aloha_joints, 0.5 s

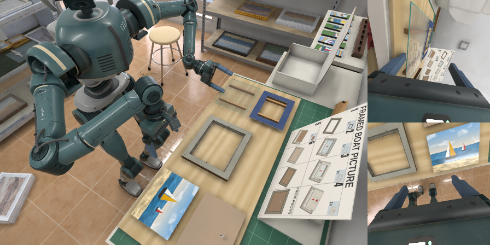R joints 79 42 -65 109 -100 106 -118, 458 -178 181, 15 0 -99, 0 -100 0, 110. L joints 47 76 -92 128 -40 -59 -156, 464 303 75, 98 0 -20, 20 0 98, 109. Torso joints 407. Base. Camera 742 -495 792, -35 53 -78, 85 53 -2
[0.820, 1.329, -1.598, 2.229, -0.691, -1.027, -2.728, 0.99, 1.382, 0.737, -1.127, 1.905, -1.749, 1.850, -2.052, 1.00, 0.407, 0.000, 0.000, 0.000]

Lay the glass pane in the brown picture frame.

[0.836, 1.309, -1.588, 2.199, -0.661, -1.005, -2.741, 0.63, 1.383, 0.735, -1.128, 1.899, -1.749, 1.850, -2.055, 1.00, 0.407, 0.000, 0.000, 0.000]
